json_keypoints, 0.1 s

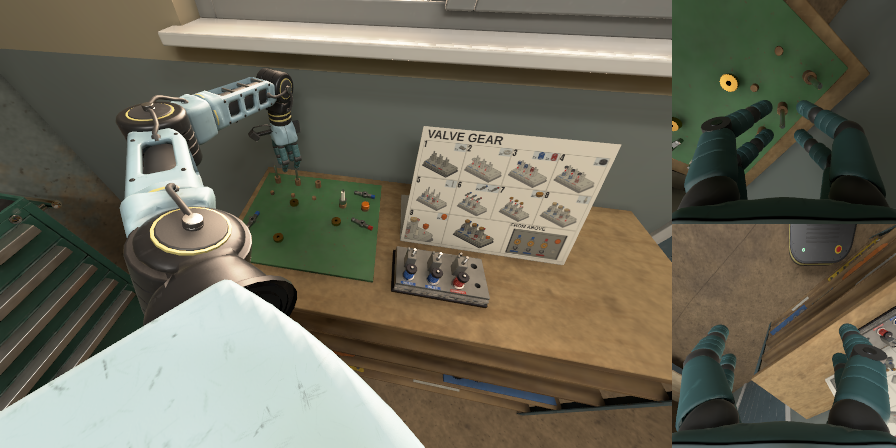R 376 -262 305, 0 0 -100, 0 100 0, 112, tips 19 -66 131, 19 66 131, -19 66 131, -19 -66 131. L 384 644 105, 0 1 -100, 21 98 1, 24, tips 19 21 131, 19 -20 131, -19 -20 131, -19 20 131. Base. Head 51 50. Camera 101 61 565, 40 50 -77, 78 -63 0
{"right": {"points": [376.3, -261.6, 424.7, 376.1, -327.4, 304.7, 376.0, -195.7, 304.7], "thumb": [18.6, -65.8, 131.2], "index": [18.6, 65.7, 131.2], "middle": [-18.6, 65.7, 131.2], "ring": [-18.6, -65.7, 131.2]}, "left": {"points": [384.0, 643.0, 224.8, 388.4, 665.3, 104.9, 379.2, 622.1, 104.6], "thumb": [18.5, 20.5, 131.3], "index": [18.6, -19.8, 130.9], "middle": [-18.6, -19.8, 131.2], "ring": [-18.6, 20.0, 131.1]}, "base": [0.0, 0.0, 0.000], "head": [0.889, 0.875]}

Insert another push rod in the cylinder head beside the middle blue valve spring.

{"right": {"points": [376.0, -261.9, 424.7, 375.8, -327.6, 304.6, 375.8, -195.9, 304.8]}, "left": {"points": [385.2, 642.1, 225.2, 389.6, 664.3, 105.3, 380.4, 621.2, 105.1], "thumb": [18.5, 20.9, 131.2], "index": [18.6, -19.9, 130.8], "middle": [-18.6, -19.3, 130.7], "ring": [-18.6, 20.1, 131.0]}, "base": [0.0, -0.1, 0.000]}
